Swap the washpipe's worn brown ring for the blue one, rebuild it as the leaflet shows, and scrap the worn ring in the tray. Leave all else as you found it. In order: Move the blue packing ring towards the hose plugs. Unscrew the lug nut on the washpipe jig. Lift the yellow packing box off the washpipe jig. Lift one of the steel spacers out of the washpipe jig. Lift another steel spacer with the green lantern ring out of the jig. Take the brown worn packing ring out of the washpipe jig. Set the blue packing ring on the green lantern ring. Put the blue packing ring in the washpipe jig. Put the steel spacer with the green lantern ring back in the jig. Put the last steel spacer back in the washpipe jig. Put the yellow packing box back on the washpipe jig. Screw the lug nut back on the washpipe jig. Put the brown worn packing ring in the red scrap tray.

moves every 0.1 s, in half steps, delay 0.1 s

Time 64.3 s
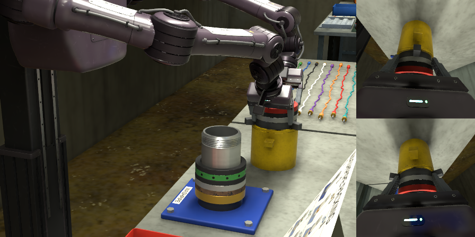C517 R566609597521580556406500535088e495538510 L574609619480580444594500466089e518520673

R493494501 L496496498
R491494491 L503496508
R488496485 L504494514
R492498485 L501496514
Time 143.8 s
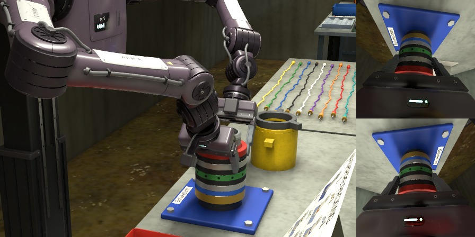C517 R521614527521581555407500536088e447537448 L529614549479581445594501466089e531525655

R503496524
R500498513 L491498491
R496498503 L495498502
R491498491 L499498511
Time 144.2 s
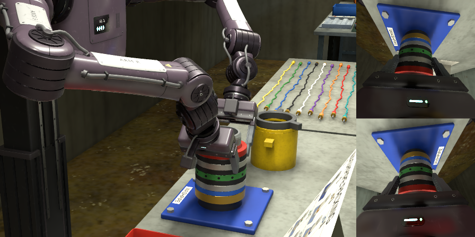C517 R521614527522580557407500536087e446538448 L529614549479580443594500465087e531525655

R490500485 L501498516
R492500489 L501498514
R496498495
hold
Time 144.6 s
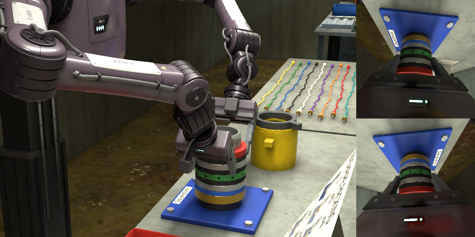C517 R520615525522579558406500535085e444538447 L530614552478579442593500464085e530525658

hold
hold
hold
R499498502 L498498504
L500500504
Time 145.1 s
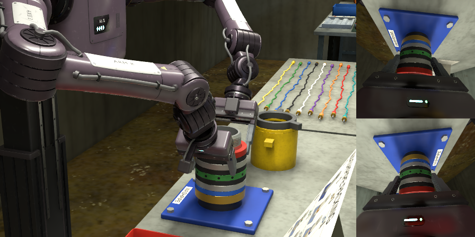C517 R520615525522579558406500535085e443538447 L530614552478579442593500464085e530525658

hold
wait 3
L497498501
hold
hold
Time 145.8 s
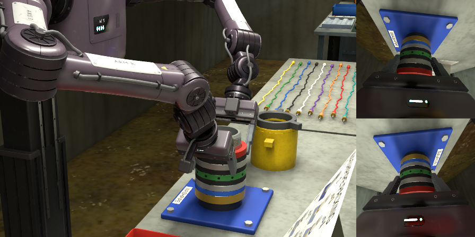C517 R520615525522579558406500535085e444538447 L530614552478579442593500464085e529525658

R497478501 L497478501
R497454501 L497454501
R497430501 L497428501
R498414504e501466494 L499414502
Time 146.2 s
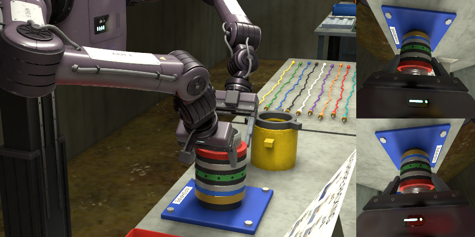C517 R520608525522579558406500535085e443536446 L530608552478579442593500464085e529523659

R503414508e511462497 L503416508
R509428516500500500471e520474501 L509430518500500500471
R517452532 L520452535
R528468546499498502500 L532468551
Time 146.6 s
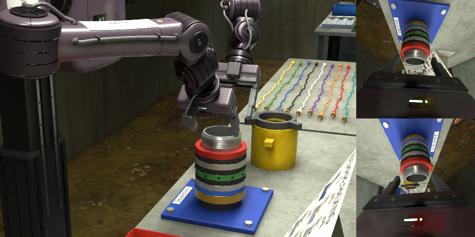C517 R522591527522579557407500536085e444530445 L532591555479579442594500465085e526516664

R538484561 L543482568503500499500
R545492573497500501500 L549494583
R549496578 L553496589
R549496578498500499500 L552496591
